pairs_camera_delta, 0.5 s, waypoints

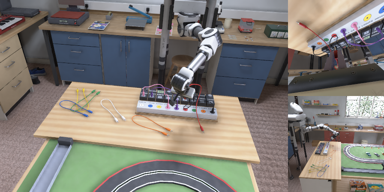R 222 4 1224, 27 30 92, -89 -29 36, 12. Base. Camera 890, 2 -81 -58

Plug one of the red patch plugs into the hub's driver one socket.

position x=-3 y=+60 z=+44 rotation rx=+5.3 ry=+2.3 rz=-2.3 grip=-12 | base forward=+0 left=+0 turn_left=+0.0
